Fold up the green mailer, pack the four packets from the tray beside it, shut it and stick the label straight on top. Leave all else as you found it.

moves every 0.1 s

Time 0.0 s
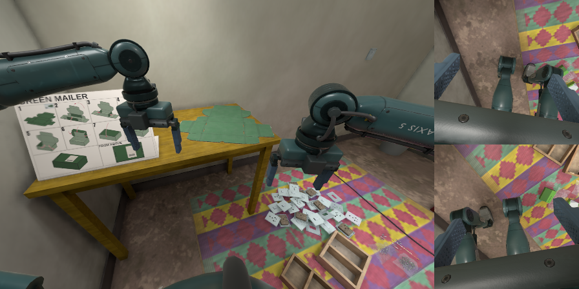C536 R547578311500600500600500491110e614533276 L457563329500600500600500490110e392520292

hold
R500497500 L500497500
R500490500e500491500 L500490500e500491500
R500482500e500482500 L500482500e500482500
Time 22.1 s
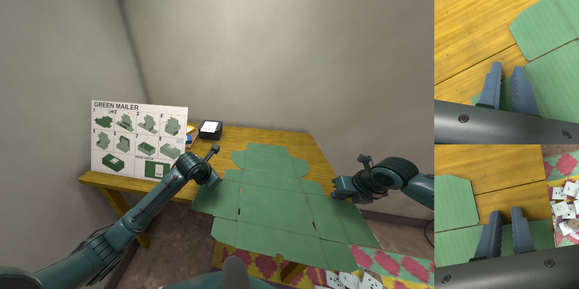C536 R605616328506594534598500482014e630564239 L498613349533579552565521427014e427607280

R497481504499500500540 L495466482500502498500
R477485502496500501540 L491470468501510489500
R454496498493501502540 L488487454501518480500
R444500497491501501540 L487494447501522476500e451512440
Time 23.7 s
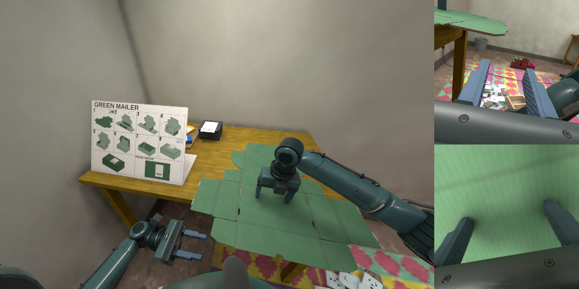C535 R546616326501600501598500480089e603577278 L492627291597490479479500402042e413615233

L550498491
L553490490
L549488490
L530484492500498501500
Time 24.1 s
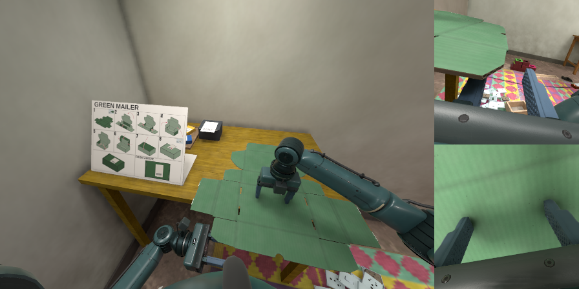C535 R546616326501600501598500480089e603577278 L513622286597490479479501402042e423619232

L510481494500496502500
L501481497500493503500
L503479499500489504500
L505476504501486511500
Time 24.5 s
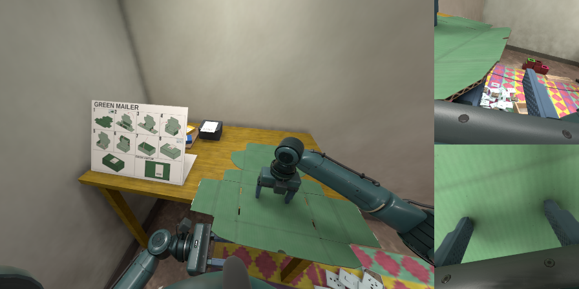C535 R546616326501600501598500480089e603577278 L515614286600498493493499400042e422618226

L506474508501486518500
L506476513501488522500
L506479517500490524500e507505531
L506483521499493526500e521508547
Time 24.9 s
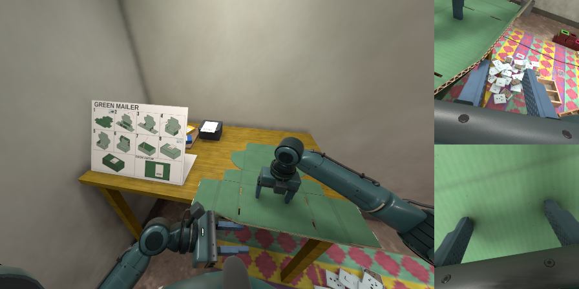C535 R546616326501600501598500480089e603577278 L517604291594532509510500400042e420618232

L505487525498497526500e528505564
L505494528497498526500e531498571
L505499528497498527500e532491570
L504505525497499526500
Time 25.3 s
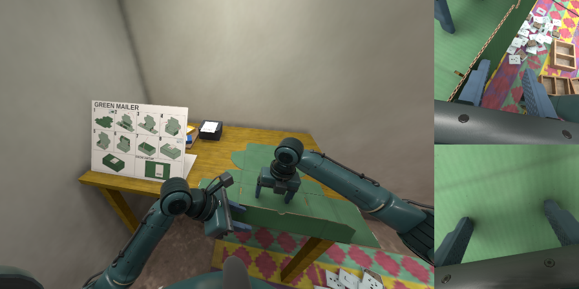C535 R546616326501600501598500480089e603577278 L519602301574567510513500401041e433617260

L504510522497499525500
L503514519497499524500e516477547
L502517517497499522500e507474545
L501520516497499519500e503476536
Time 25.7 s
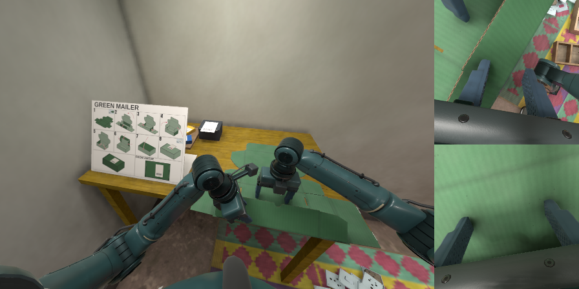C535 R546616327501600501598500480089e603577278 L521607308548588508514501401041e440608282

L500521514497499515500e502480526
L499517510498500509500e500489513
L499514507498500504500e499497504
hold
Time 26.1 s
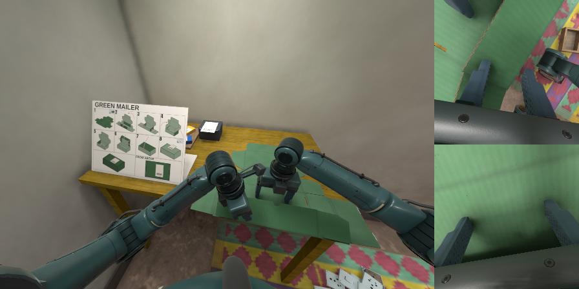C535 R546616327501600502598500479089e603577279 L522609310539592507514502401039e442602290

hold
hold
hold
hold
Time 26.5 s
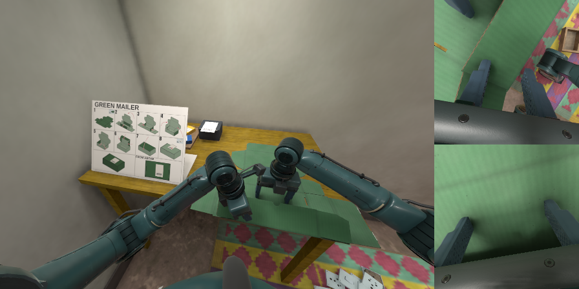C535 R546616327501600502598500479089e603577279 L522609310539592507514502401040e441602290

hold
L498510505
hold
hold
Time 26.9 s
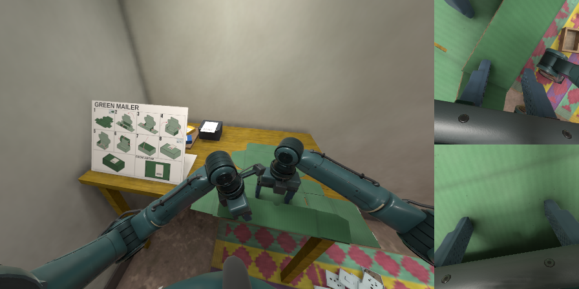C535 R546616327501600502598500479089e603577279 L522609310539592507514502401040e441602289

hold
hold
hold
hold
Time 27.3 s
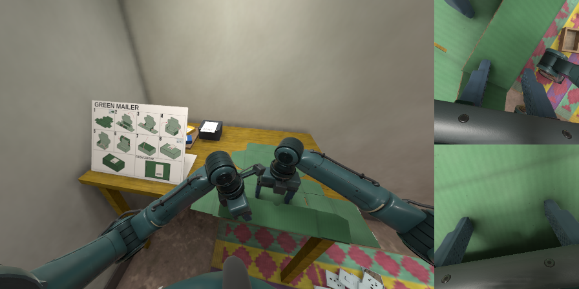C535 R546616327501600502598500479089e603577278 L522609310539592507514501401040e441602289

hold
hold
hold
hold
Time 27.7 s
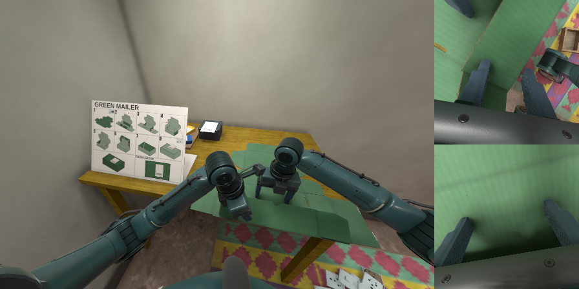C535 R546616327501600502598500479089e603577278 L522609311539592507514501401040e441602289

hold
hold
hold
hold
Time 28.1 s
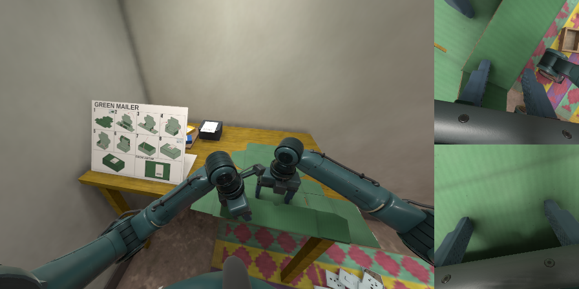C535 R546616327501600502598500479089e603577278 L522610311539592507514501401040e441602289

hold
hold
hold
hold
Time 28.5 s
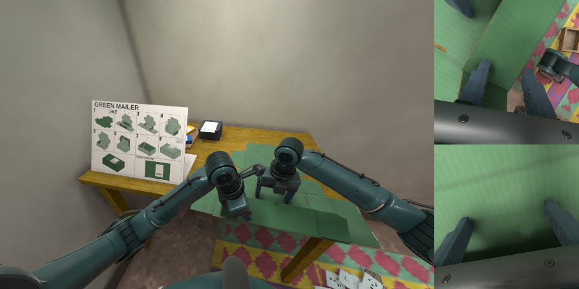C535 R546616327501600502598500479089e603577278 L522610311539592507514501401040e441602289

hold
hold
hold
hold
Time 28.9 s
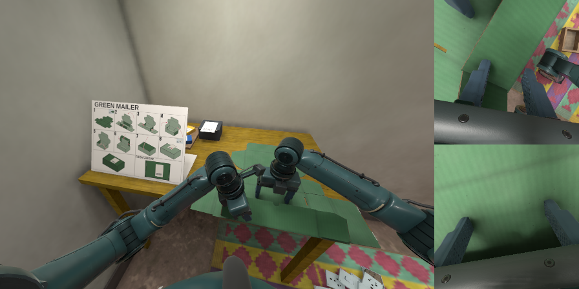C535 R546616327501600502598500479089e603577278 L522610311539592507514501401040e441602289

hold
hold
L495498499498500505500e500492509
L492489492498500509500e502482518
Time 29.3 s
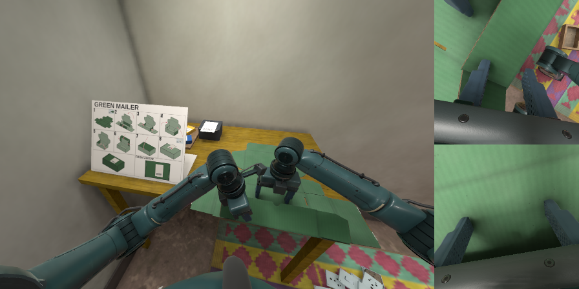C535 R546616327501600501598500479089e603577278 L521608309535593506514501401041e441600291

L491487484498500510500e501478521
R501508499 L492489477497501510500e501478520
R500495499e502494501 L492495474497501509500e500480517
R501479499497502502500e506480506 L494497475498502508500e499479516
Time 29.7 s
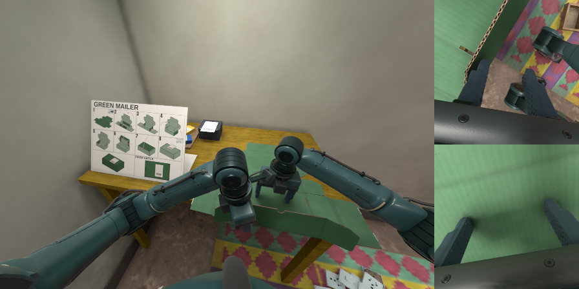C536 R545614326500600500598500479090e603576278 L517603299522597504513501401042e442591299

R507468500488513507500e510466508 L498483485499507505500e500467523
R515468500477525512500e513462506 L503469499499512502500e499454527
R524474500472532514500e514473498 L511477519499514500500e497452524
R530481499472533514500e514484492 L517491534499515500500e499457518
